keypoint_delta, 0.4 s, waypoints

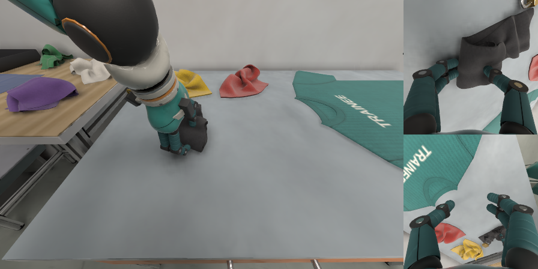R 345 44 237, -1 100 0, -53 -1 -85, 60, tips 0 -39 146, 12 38 147, -12 38 147. L -35 220 238, 17 91 37, 35 -41 84, 45, tips 0 32 146, 12 -30 147, -12 -30 146. Base. Head -3 43. Camera 404, 0 68 73, 100 0 0

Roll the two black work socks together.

R500500500502500504497500497t500500500i500501500m500500500 L501502503495505488505494511t500492500i500508500m500507500 B500500500
